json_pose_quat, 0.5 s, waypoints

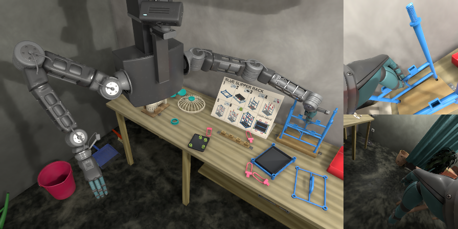R 288 -446 250, 0 0 -100, 100 0 0, 96, tips 15 -12 123, 21 106 124, 4 106 125, -13 107 122. L 516 755 176, 0 1 -100, 30 -95 0, 5, tips 15 -38 125, 21 -59 125, 4 -58 125, -10 -40 66. Base. Camera 945 -468 1078, -66 40 -63, 54 84 -3
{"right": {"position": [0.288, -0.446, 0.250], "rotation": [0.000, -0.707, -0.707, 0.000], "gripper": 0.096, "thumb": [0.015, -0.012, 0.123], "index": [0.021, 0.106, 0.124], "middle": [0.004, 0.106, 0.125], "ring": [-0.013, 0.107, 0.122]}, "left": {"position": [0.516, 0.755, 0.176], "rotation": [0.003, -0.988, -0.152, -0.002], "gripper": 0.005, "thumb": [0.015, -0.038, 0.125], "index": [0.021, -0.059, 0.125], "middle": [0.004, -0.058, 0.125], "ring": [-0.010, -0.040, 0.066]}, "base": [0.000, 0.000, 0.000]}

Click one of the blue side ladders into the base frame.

{"left": {"position": [0.472, 0.725, 0.345], "rotation": [0.000, -0.994, 0.105, -0.002], "gripper": 0.000, "thumb": [0.014, -0.053, 0.120], "index": [0.021, -0.052, 0.123], "middle": [0.005, -0.050, 0.122]}}
